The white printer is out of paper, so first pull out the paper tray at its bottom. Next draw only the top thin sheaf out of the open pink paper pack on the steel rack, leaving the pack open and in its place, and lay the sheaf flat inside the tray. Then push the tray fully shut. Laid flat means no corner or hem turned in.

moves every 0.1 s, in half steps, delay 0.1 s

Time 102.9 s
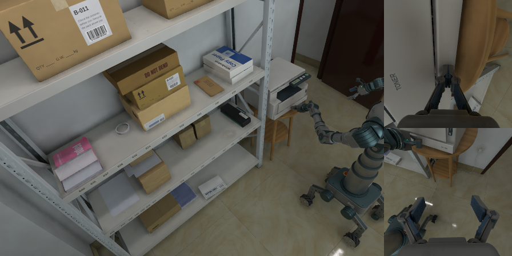C546 R761854631439571537551499586096e863782591 L661888647454557568532582452000e684853529

L488498515
L498498499
hold
hold
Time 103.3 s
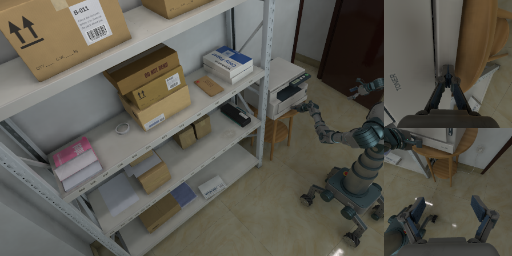C546 R761854631439571537551499586096e863782591 L661888647454557568532582452000e684853530

hold
hold
L497498501
L502496494
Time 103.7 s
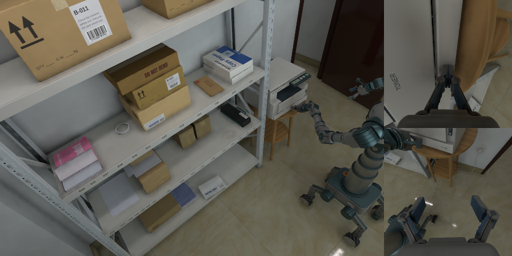C546 R761854631439571537551499586096e863782591 L661888647454557568532582452000e684853529

L513492477
L525484452501500498540
L532472429502496494540
L530458417503492486540e508542441
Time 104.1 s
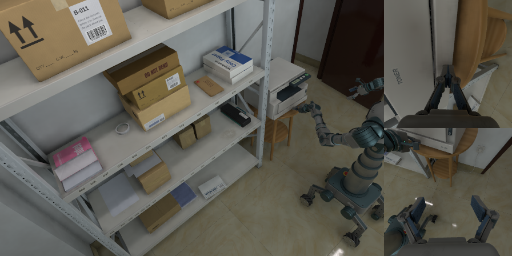C546 R761854632439571537551500586096e863781591 L664887642455558568532582452002e685858524

L519450413503488475540e505536444
L510444414506486468540e510528452
L505442414507484466540
L505440414504484467500
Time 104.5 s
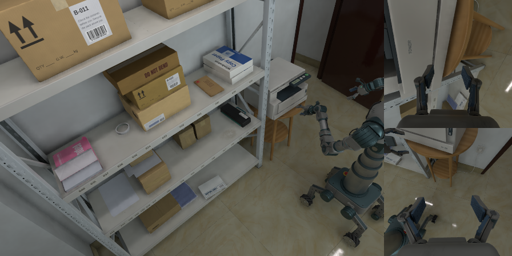C546 R760854631439571537551500586096e863781591 L669877625460562567549577458070e687866511

L505440414504484467500
L504444422503486469500e521512480
L502456439503488475500e513506488
L501472458502492484500
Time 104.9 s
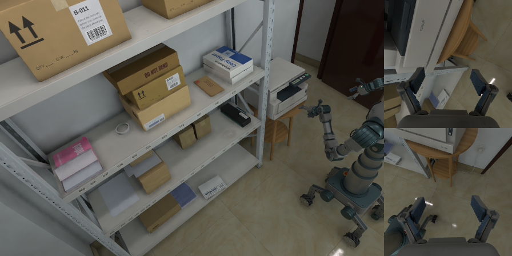C546 R761854631439571537551500586096e863782591 L670864607468569565570564467096e692870504

L502484479501496492500
L501494492
hold
hold
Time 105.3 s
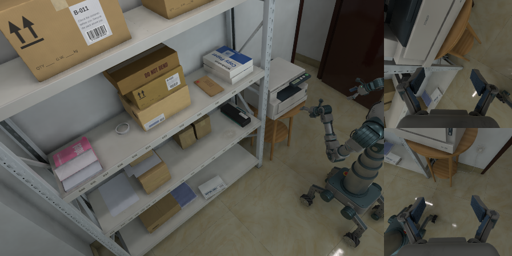C546 R761854631439571537551499586096e863782591 L671861602471570565576558470096e693871503

hold
hold
hold
hold
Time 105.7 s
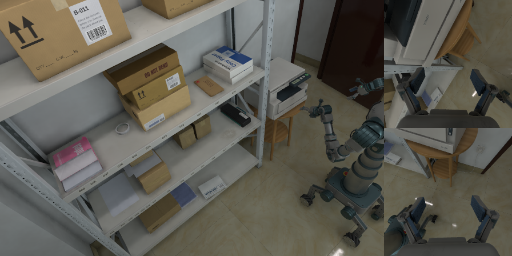C546 R761854631439571537551500586096e863782591 L671861602471570565576558470096e693871503

hold
hold
hold
hold
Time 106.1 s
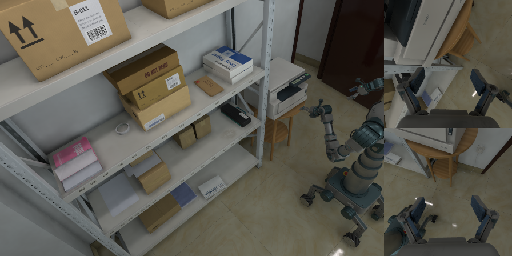C546 R761854631439571537551500586096e863782591 L671861602471570565576558470096e693871503

done
